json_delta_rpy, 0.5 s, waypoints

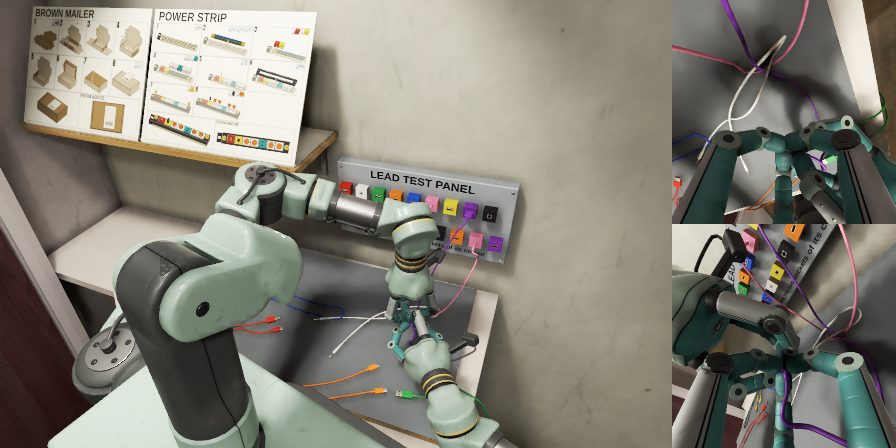R 525 88 103, 67 74 1, 0 1 -100, 6, tips 0 -10 132, 10 6 132, -10 5 132. L 535 98 95, 3 2 -100, 28 -96 -1, 0, tips 0 8 132, 4 -2 131, -7 -5 132. Base. Camera -78 -221 799, 65 52 -56, 60 -80 -6

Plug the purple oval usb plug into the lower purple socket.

{"right": {"position": {"x": -0.4, "y": -0.2, "z": -0.3}, "grip": 0.00, "thumb": {"thumb_x": 0.0, "thumb_y": 10.3, "thumb_z": -7.9}, "index": {"index_x": -14.3, "index_y": -8.4, "index_z": -12.9}, "middle": {"middle_x": 14.5, "middle_y": -8.8, "middle_z": -13.4}}, "left": {"position": {"x": 0.3, "y": 0.0, "z": 0.2}, "grip": 0.05, "thumb": {"thumb_x": 0.0, "thumb_y": 5.3, "thumb_z": 0.4}, "index": {"index_x": 4.1, "index_y": -2.1, "index_z": 0.3}, "middle": {"middle_x": -4.6, "middle_y": -2.8, "middle_z": 0.6}}, "base": {"forward": 0.0, "left": 0.1, "turn_left": 0.0}}
